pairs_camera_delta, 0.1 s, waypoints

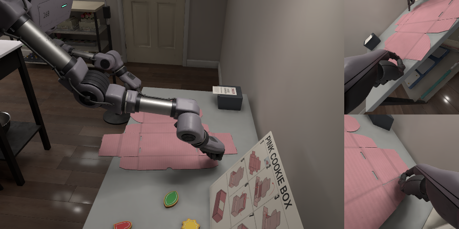R 132 168 983, -2 83 56, 87 -26 42, 0, tips 32 78 94, 26 106 124, 5 40 64, -11 38 59, -27 36 55. L -196 -75 1337, -1 83 56, -95 -19 26, 0, tips 33 -78 94, 26 -110 121, 5 -40 64, -11 -37 59, -27 -36 54. Base. Camera 1506, 2 -83 -56

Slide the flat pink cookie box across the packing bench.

R: position x=+1 y=+5 z=+3 rotation rx=-0.1 ry=+0.0 rz=+0.0 grip=+1 thumb thumb_x=+1 thumb_y=+0 thumb_z=+0 index index_x=+0 index_y=+5 index_z=-2 middle middle_x=+0 middle_y=+0 middle_z=+0 ring ring_x=+0 ring_y=+0 ring_z=+0 little little_x=+1 little_y=-1 little_z=+1 | L: position x=+0 y=+6 z=+3 thumb thumb_x=-1 thumb_y=+0 thumb_z=+0 index index_x=+0 index_y=-1 index_z=+0 middle middle_x=+0 middle_y=+0 middle_z=+0 ring ring_x=+0 ring_y=+0 ring_z=+1 little little_x=+0 little_y=+0 little_z=+0 | base forward=+0 left=+0 turn_left=+0.0
